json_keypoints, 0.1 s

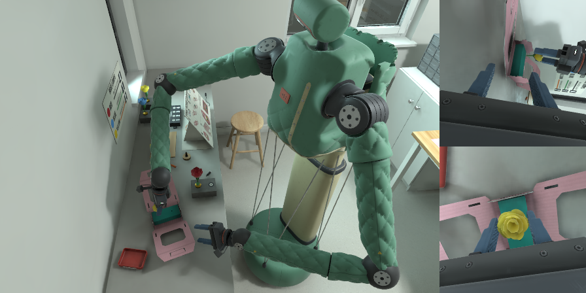R 740 -160 91, 22 -3 -97, -17 -99 -1, 48. L 631 47 74, 60 -73 -33, -7 -46 88, 60. Base. Camera 883 675 1244, -36 -62 -69, -86 51 -1
{"right": {"points": [713.8, -156.3, 207.5, 745.8, -126.8, 90.7, 734.5, -193.5, 90.3]}, "left": {"points": [559.2, 135.0, 113.9, 628.0, 29.0, 109.2, 634.0, 65.9, 38.9]}, "base": [0.0, 0.0, 0.000]}

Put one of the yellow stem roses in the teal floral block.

{"right": {"points": [713.9, -154.7, 202.7, 745.1, -128.3, 85.5, 734.6, -190.7, 85.7]}, "left": {"points": [559.1, 134.9, 114.0, 627.9, 28.9, 109.2, 633.9, 65.9, 39.0]}}
